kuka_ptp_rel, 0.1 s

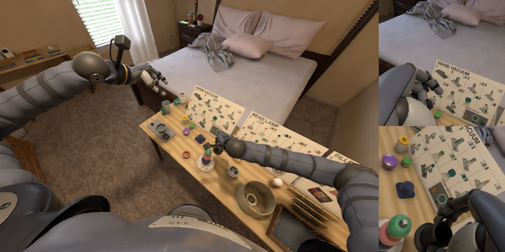R joints 54 39 -88 117 19 -75 79, 463 -90 256, 0 0 -100, 99 13 0, 31, tips 15 24 124, 24 70 125, 6 70 125, -10 43 56, -22 42 51. L joints 69 70 -57 126 70 -53 84, 515 176 565, 13 -68 -72, -98 -18 -1, 37, tips 15 -11 124, 15 -82 125, 6 -43 74, -10 -40 66, -21 -40 59. Torso joints 922. Base. Camera 124 12 856, 60 10 -79, 16 -99 0

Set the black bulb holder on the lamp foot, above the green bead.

R: PTP_REL {A1 1.06, A2 -1.04, A3 -0.39, A4 -0.48, A5 1.37, A6 1.71, A7 -2.62}
R: GRIP(15.4)
R: SET_thumb({thumb_x 0.0, thumb_y -1.6, thumb_z 0.5})
L: PTP_REL {A1 0.06, A2 -0.06, A3 0.01, A4 0.05, A5 -0.03, A6 -0.10, A7 0.09}
L: GRIP(36.5)
